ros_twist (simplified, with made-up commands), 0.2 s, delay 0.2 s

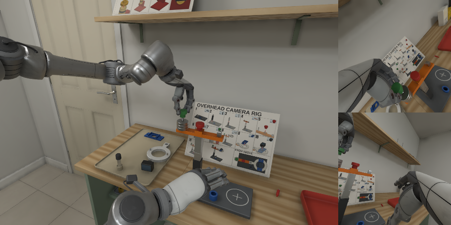R 709 78 224, 46 59 -66, 75 14 64, 104, tips 9 -10 133, 25 112 135, 6 113 135, -11 113 131. L 656 337 352, 0 0 -100, -67 -74 0, 26, tips 15 -27 134, 25 -69 136, 7 -70 136, -11 -47 60. Base. Camera 640 -343 624, -5 92 -38, 100 5 -1

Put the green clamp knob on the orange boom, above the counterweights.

right_twist: {linear: {x: 0.000, y: 0.000, z: 0.000}, angular: {x: 0.00, y: 0.00, z: 0.00}}
right_gripper: {position: 0.104}
right_thumb: {thumb_x: 0.000, thumb_y: 0.000, thumb_z: 0.000}
right_index: {index_x: 0.000, index_y: 0.000, index_z: 0.000}
right_middle: {middle_x: 0.000, middle_y: 0.000, middle_z: 0.000}
right_ring: {ring_x: 0.000, ring_y: 0.000, ring_z: 0.000}
left_twist: {linear: {x: 0.004, y: -0.001, z: -0.027}, angular: {x: -0.05, y: -0.01, z: 0.00}}
left_gripper: {position: 0.012}
left_thumb: {thumb_x: 0.000, thumb_y: 0.000, thumb_z: 0.000}
left_index: {index_x: 0.000, index_y: 0.000, index_z: 0.000}
left_middle: {middle_x: 0.000, middle_y: 0.000, middle_z: 0.000}
left_ring: {ring_x: 0.000, ring_y: 0.000, ring_z: 0.000}
cmd_vel: {linear: {x: 0.000, y: 0.000}, angular: {z: 0.00}}
